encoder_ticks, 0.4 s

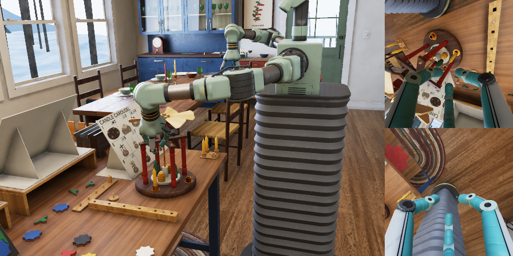R joints 113 69 -98 119 -117 121 -16, 389 -349 356, 0 0 -100, -90 -43 0, 44, tips 0 -30 146, 26 15 147, -26 15 147. L joints 86 73 -92 66 -90 96 65, 482 520 242, 14 -45 -88, -23 85 -47, 30, tips 0 23 147, 20 -11 146, -20 -11 147. Torso joints 484. Base. Camera -21 1588 672, 31 -90 -30, -95 -31 -3
3338,2829,932,3407,714,3422,1870,44,0,-30,146,26,15,147,-26,15,147,3030,2883,999,2796,1028,3140,2785,30,0,23,147,20,-11,146,-20,-11,147,484,0,0,2048

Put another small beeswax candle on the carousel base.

3337,2828,932,3405,714,3422,1869,44,0,-30,146,26,15,146,-26,15,147,3192,3006,1013,3180,754,3326,3017,30,0,24,147,21,-12,147,-20,-11,147,484,0,0,2048
